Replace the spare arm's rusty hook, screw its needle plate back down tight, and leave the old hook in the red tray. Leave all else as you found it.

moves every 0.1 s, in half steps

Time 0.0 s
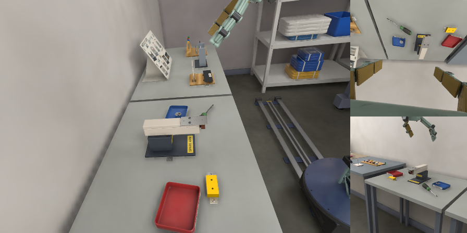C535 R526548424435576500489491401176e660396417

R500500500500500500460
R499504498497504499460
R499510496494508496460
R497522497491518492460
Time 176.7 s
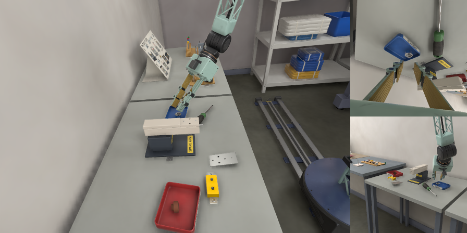C535 R490624442439569461553499415040e586457459

hold
hold
hold
R499514498
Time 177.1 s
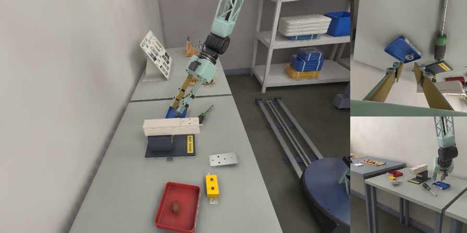C535 R490625442440570461554500416040e585458459

R497526499
R497530499
R499524498
R500518500
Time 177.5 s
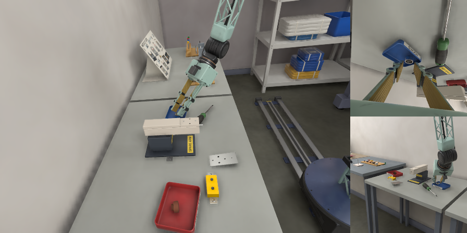C535 R490631442440570461554500416040e583462460

R498518501
hold
hold
hold
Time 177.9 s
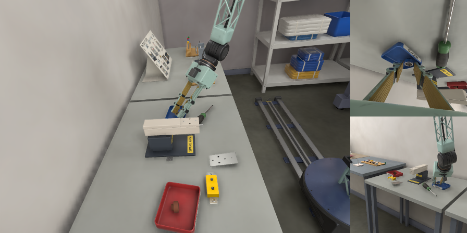C535 R489633442440570462554500416041e582464460

R500500500500500500486
hold
hold
hold
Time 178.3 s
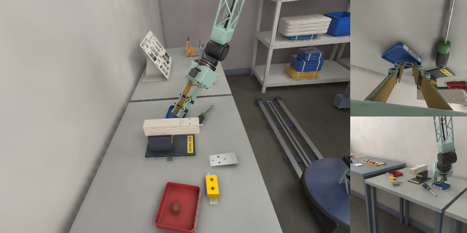C535 R489633442440570461554500416030e582464460

hold
hold
R500500500500500500495
hold
hold
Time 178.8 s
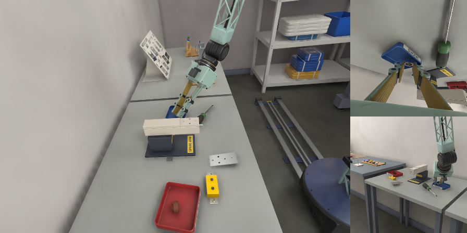C535 R489633442440570462554500416030e582464460

R500488500
R502476499498502501500
R508464498493508498500
R512460492487518492500
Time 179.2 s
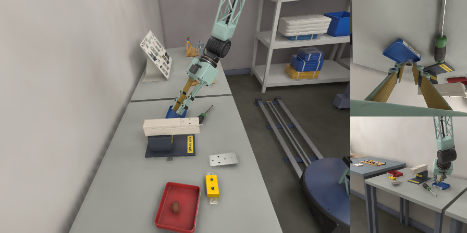C535 R490627442439569462550497413030e584461459

R524468484474534483500
R534476476461550477500
R539482473454558475500
R539482471452560475500
